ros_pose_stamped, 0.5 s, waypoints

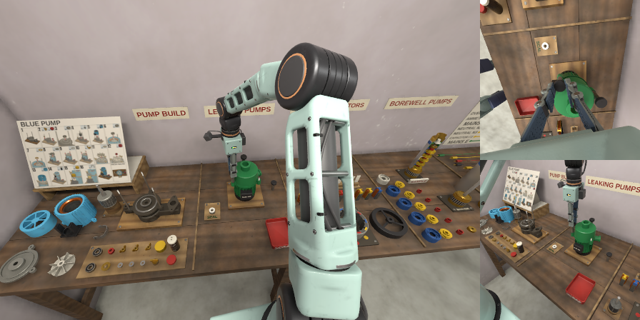R 570 40 216, 0 -1 -100, 100 7 0, 25. Base. Camera 2 119 779, 73 -14 -66, -19 -98 0
pose: {position: {x: 0.5696, y: 0.0405, z: 0.2161}, orientation: {x: 0.683, y: 0.730, z: -0.004, w: 0.002}}
gripper: {position: 0.0251}
base: {forward: 0.0000, left: 0.0000, turn_left: 0.000}

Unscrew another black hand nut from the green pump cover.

pose: {position: {x: 0.5703, y: 0.0396, z: 0.2162}, orientation: {x: 0.181, y: 0.984, z: -0.003, w: -0.001}}
gripper: {position: 0.0201}
base: {forward: -0.0001, left: 0.0000, turn_left: 0.000}
